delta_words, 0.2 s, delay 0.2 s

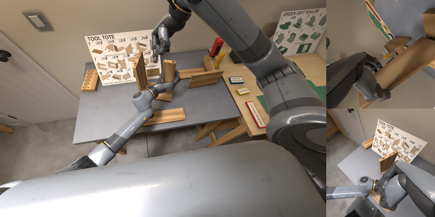R -20 305 357, -18 77 -61, -45 48 75, 0, tips 23 43 81, 23 47 124, 6 44 75, -13 40 67. L 33 510 471, 17 -2 98, -98 -2 17, 56, tips 16 -9 124, 27 -81 125, 6 -81 125, -16 -81 121. Base. Head -9 62. Camera 698, 0 89 46, 100 0 0

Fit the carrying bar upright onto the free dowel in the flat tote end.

R away 1t501500499i500501500m500500500r500500500 L left 1 down 20 tipleft 1 close 15t504462491i498521496m500514497r500504500 B500500500
